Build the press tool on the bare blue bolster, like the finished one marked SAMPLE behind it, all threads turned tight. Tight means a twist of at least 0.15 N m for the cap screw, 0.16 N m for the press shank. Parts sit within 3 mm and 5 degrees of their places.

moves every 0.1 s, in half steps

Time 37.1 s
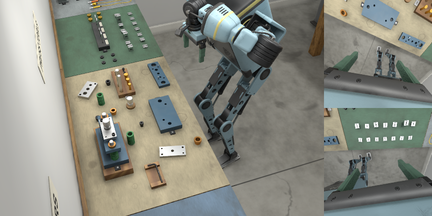C546 R470716695500600500453500588110e517677754 L524726549501600500453500588110e583690504

hold
R502492500e479520511 L500492500e490514495
R502476502500500502500e451536523 L502474502500500502500e473528490
R500462502e445526522 L502460502e465526490
R500458502e461500513 L500456500e468514498
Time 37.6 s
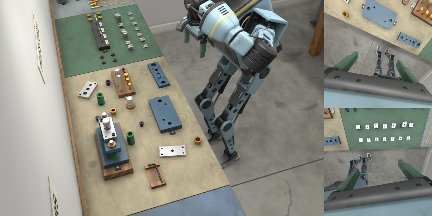C546 R470709696499600500453500588110e510682757 L524719549500600500453500588110e578694503

R500466500e474486506 L500468498e472512502
R498482498500500498500e480490501 L500486498500500498500e480514503
R496500496e484500499 L498502498e488512501
Re492504499 L496506498500500498500
R500500500
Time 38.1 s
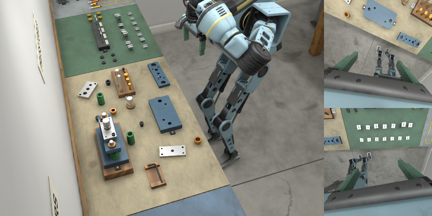C546 R469707695500600500453500588110e505680758 L524717549501600500453501588110e574696503

R502496500500500500500
R502498500
B502501502
B509506509
B519514520
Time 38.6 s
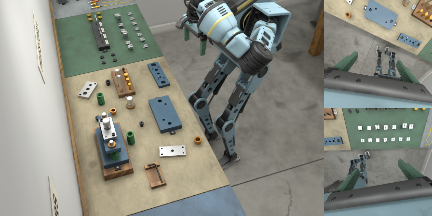C546 R468706692500600500452500587110e503680756 L525716547501600499451501587110e574696501

B530521531
B539527540
B544532546
L500500498 B547535550
B548536552
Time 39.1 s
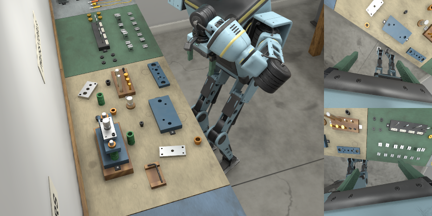C546 R449706646500600500438500578110e476680719 L529717512501600500437501578110e585696479

B547535550
B543531545
B536526538
B528520530
B518513520
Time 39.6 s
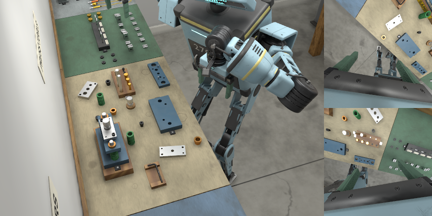C546 R440706603500600501427500568110e454680677 L539717482501600500427500568110e600696457

B508505509
hold
hold
hold
hold
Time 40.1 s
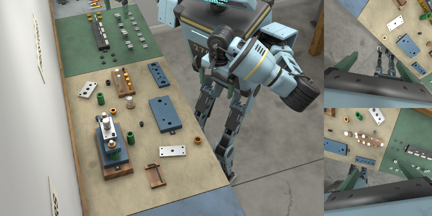C546 R440706603500600500426500568110e452680673 L540716482501600500426501567110e602696455

hold
hold
hold
hold
hold
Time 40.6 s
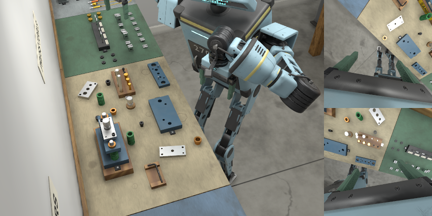C546 R440706602500600500426500568110e452680673 L540716482501600500426501567110e602696455

R498502500500502500500
R498504504498506498500
R496506506498510498500
R495508508498512498500e503510510
R495512508496516496500e505514514
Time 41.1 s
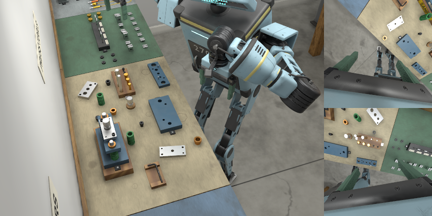C546 R439708603501600498432502573110e452682674 L540716482501600500426501567110e602696455

R495514510494518496500e503520514
R493516511496520496500e499526514
R493518509496524494500e499526512
R492522507493526492500e497532510
R492524505493526492500e497536512
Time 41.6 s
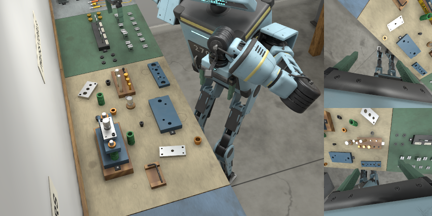C546 R437713606506599492450510586110e452690678 L540717482501600500426501567110e602696455

R494526502493526490500e495536508
R496528500495526490500
R496528496495526490500
R497530490495526488500e488540499
R499530484497526488500e484540493
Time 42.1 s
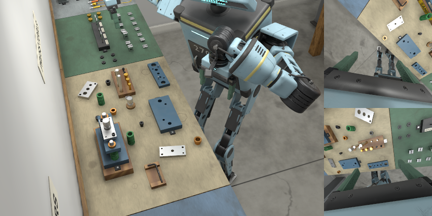C546 R436721604513598485474518595110e450700679 L540716482501600500426501567110e602696455

R501530480499526488500e479542487
R504528474499524488500e477540483
R506526470499522488500e477532479
R506526466501522490500
R507524461503522492500e472528472
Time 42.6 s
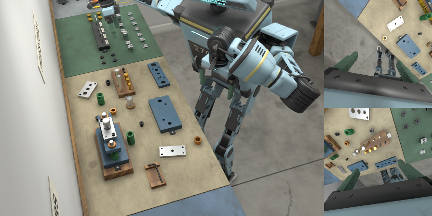C546 R438728596520596482498519598110e444710674 L540717482501600500426501567110e602696455

R511520459503520492500e472524468
R511516459506518494500e476512466 Le502498498
R513514459508516495500e474506466
R515508459508518499500e473500458
R515508461510518501500e475494460
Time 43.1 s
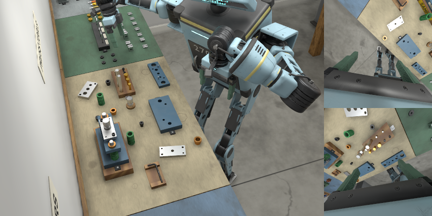C546 R441732585520597485516512598110e437714664 L540717482501600500426501567110e602696455

R514508463510516501500e480488463
R514502465508514503500e482484463
R512502469508514505500e484482465
R512504473510516505500e486480467
R510500475511516507500e488474469
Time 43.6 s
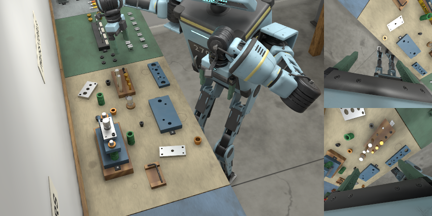C546 R445733577514599491530504595110e432709653 L540716482501600500426501567110e602696455

R509498479509514507500e490478471
R507500482509512507500e492476474
R505498486507512510500e495476480
R503498488507512510500e497474480
R503500490507512508500e497478480
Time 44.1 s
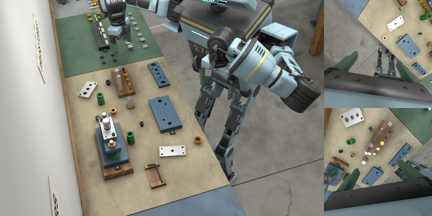C546 R447733572505600498541500591110e430703646 L540716482501600500426501567110e602696455

R501496492505510508500e497478488
R500500496504508506500e499486490
R500498496502506506500
R500498498502504504500
hold
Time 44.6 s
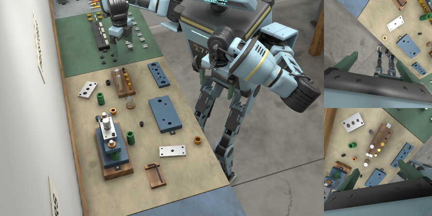C546 R447732571500600501546499589110e430699644 L540717482501600500426501567110e602696455

hold
R494510502500510500460 L513500487
R489522509500524500460 L528500474e538504500
R481540515500542500460e506514528 L545500459e560502502
R473556520500556500460e508520538 L557500448e575500507
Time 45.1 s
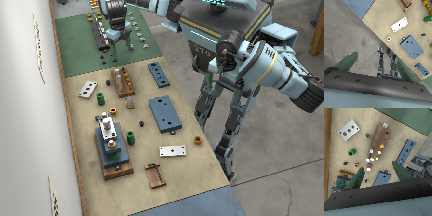C546 R443739574500600501565499576073e430701647 L547717475501600500426501567110e610697455

R469566522498564500460 L560498442e581494513
R468574524500566500460 L560498442e577496517
R468578524500564502471 L560500442e571498519
R470582524500562502500 L560502442e565502520
R471582522500558500500 L560498442e562496524
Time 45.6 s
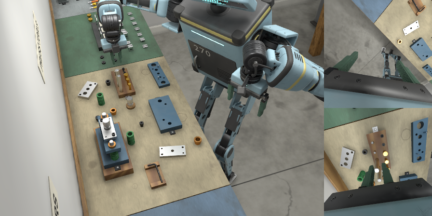C546 R435760580500600500597500525022e433708656 L564717460501600501426500567110e630696460

R475584518500550500500 L558498444e556494524
R483576513500534500500 L547500455e541498519
R488558507500516502500 L534498468e529498514
R494540504 L517502483
R498520500498500500500 L506500494
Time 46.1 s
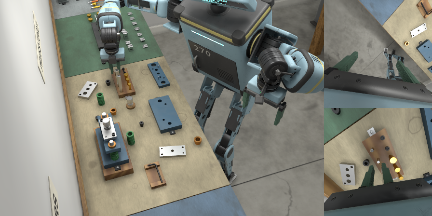C546 R431776583500600500600500504022e434713659 L574717451501600501426500567110e640696465

hold
R500502500500500500500
hold
hold
hold
R504516502
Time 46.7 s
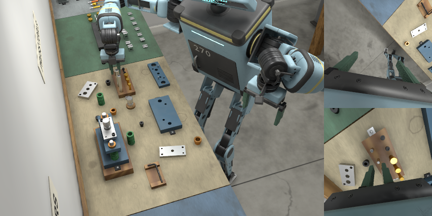C546 R431776582500600500600500504022e434713659 L574717451501600501426500567110e640696465

R504534504
R502544504
R500544502
R500534500
R500520500
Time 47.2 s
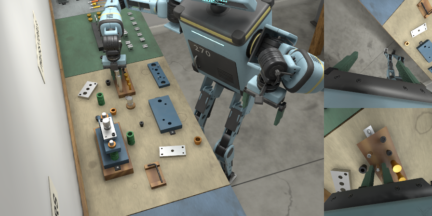C546 R432786583500600500600500504022e434715659 L573717451501600501426500567110e640696465

R500508500
hold
hold
R500500500500500500478
hold
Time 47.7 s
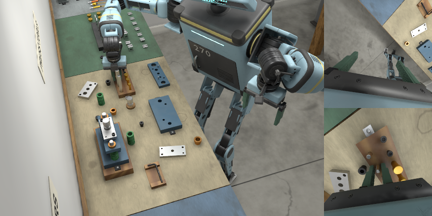C546 R432788583500600500600500504013e434716659 L573717451501600501426500567110e640696465

hold
hold
hold
hold
R500486500
R502468500
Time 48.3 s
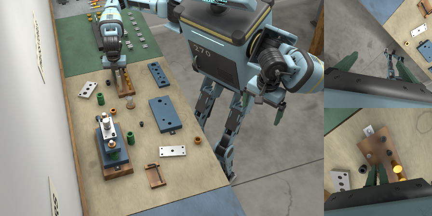C546 R432785583500600500600500504009e434716659 L573717451501600501426500567110e640696465

R502442500
R500420500
R500406502
R502402498
R515404483
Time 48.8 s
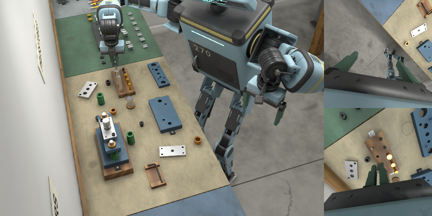C546 R433762583500600500600500504009e435712660 L573717451501600501426500567110e640696465

R530412464e481466459
R552438436e471462432
R568464411e467460400
R578488401
R580502399
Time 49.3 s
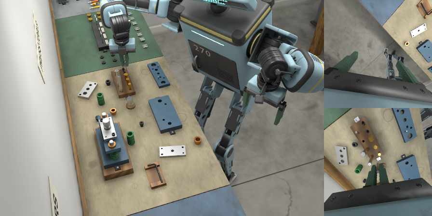C546 R449750562500600501600500504009e428702639 L574716451501600501426500567110e640695465

R580520401500500500500
R578524401e497486368
R578530401e507492369
R576536403e516500375
R574542405e524508380
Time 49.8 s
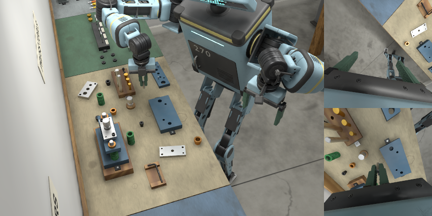C546 R471758536500600501600500504009e429700604 L573717451501600501426500567110e640696465

R572550407e534516381
R570556409
R566562413
R552564432
R535562454
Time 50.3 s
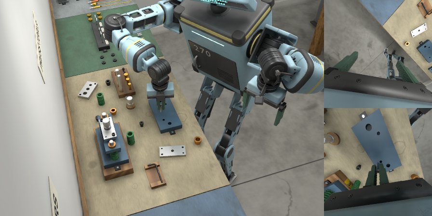C546 R489774515500600501600500504009e440707575 L574717451501600501426500567110e640696465

R516544475
R503526492
hold
R498504500
hold
hold
